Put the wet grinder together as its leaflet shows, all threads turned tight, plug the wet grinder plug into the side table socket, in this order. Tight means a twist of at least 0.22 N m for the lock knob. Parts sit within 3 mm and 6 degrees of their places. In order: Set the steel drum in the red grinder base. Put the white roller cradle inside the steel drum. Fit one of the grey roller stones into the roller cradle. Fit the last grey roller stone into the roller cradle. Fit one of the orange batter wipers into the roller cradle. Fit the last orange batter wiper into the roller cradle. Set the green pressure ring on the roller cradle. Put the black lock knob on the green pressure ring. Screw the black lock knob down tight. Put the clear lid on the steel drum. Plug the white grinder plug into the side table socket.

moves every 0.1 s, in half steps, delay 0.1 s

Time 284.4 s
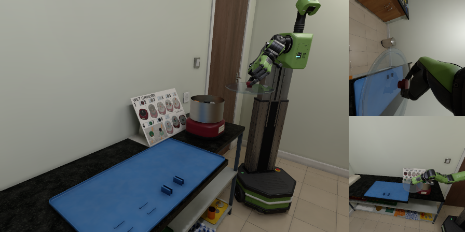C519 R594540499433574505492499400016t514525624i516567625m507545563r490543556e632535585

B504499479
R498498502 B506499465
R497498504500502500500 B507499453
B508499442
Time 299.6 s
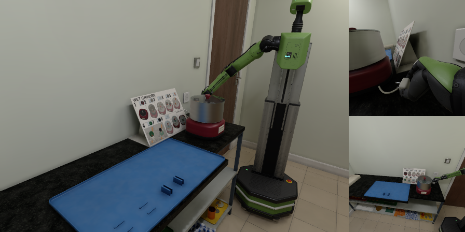C519 R555623642511569428408480467020t516524624i514573625m507545563r490543556e621548702

R500488500
hold
hold
R500498500
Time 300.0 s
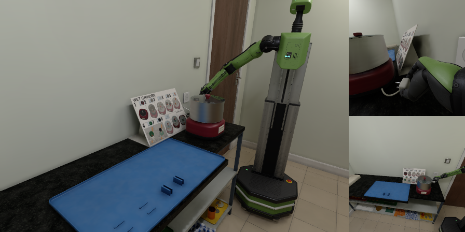C519 R554619642515569429409480463020t516524624i514573625m507545563r490543556e620545703

R500490500e500492500
R500480500e500480500
R502474500e500476500
R502482500
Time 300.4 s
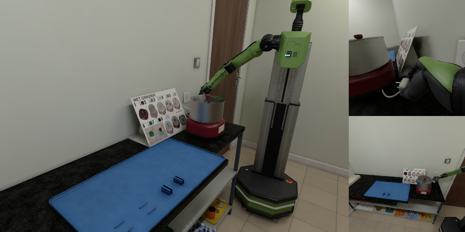C519 R554617642515569429409480463020t516524624i514573625m507545563r490543556e620543703

hold
hold
hold
hold
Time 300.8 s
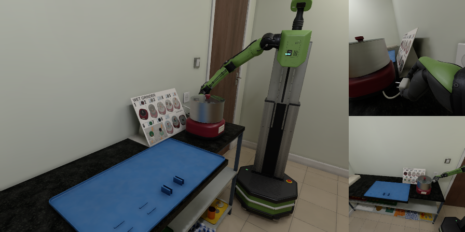C519 R554615642515568429409480463020t516524624i514573625m507545563r490543556e620541703

R509500505509492509500
R513502508516484518500
R515502510521480522500
R515502510521480522500t504543480i509454477r500500499
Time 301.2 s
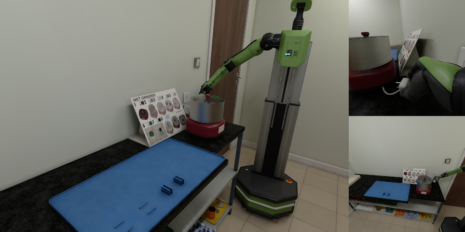C519 R556616643514573434413477456020t516524624i514573625m507545563r490543556e619539705

R517504510521480522500
R517506510521480522500
R520506512521478522500
R520504512521478522500
